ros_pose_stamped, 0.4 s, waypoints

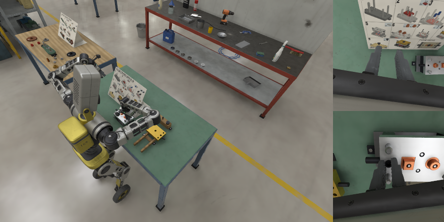R 323 0 943, 0 0 -100, -22 97 0, 12. L 389 358 1170, 49 -10 -87, -21 -98 0, 28. Base. Camera -159 -758 2108, 51 39 -77, 67 -74 7
right_pose: {position: {x: 0.3234, y: -0.0003, z: 0.9433}, orientation: {x: 0.113, y: -0.994, z: 0.000, w: 0.000}}
right_gripper: {position: 0.0119}
left_pose: {position: {x: 0.3887, y: 0.3583, z: 1.1700}, orientation: {x: 0.961, y: -0.100, z: 0.258, w: 0.026}}
left_gripper: {position: 0.0276}
base: {forward: 0.0000, left: 0.0000, turn_left: 0.000}

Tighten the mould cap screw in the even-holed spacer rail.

right_pose: {position: {x: 0.3236, y: -0.0012, z: 0.9432}, orientation: {x: -0.290, y: -0.957, z: -0.001, w: 0.001}}
right_gripper: {position: 0.0000}
left_pose: {position: {x: 0.3887, y: 0.3581, z: 1.1701}, orientation: {x: 0.961, y: -0.101, z: 0.258, w: 0.026}}
